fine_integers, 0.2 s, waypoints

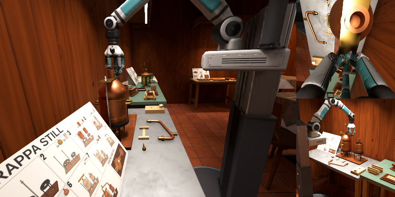R 632 163 365, 0 0 -100, 90 -43 0, 15, tips 0 -10 146, 11 -5 147, 11 15 147, -10 15 146, -11 -4 148. Base. Camera 189 844 425, 33 -91 -26, -94 -34 -2
63202,16329,36514,26529,16804,-51,1475,0,-959,14616,1085,-495,14665,1065,1508,14652,-1022,1492,14630,-1148,-385,14751,0,0,0

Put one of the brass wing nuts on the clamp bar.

63447,16608,36456,29603,10535,-23,25,0,233,13910,-710,268,13470,-661,2,13290,239,-77,13437,604,47,13710,6,25,1
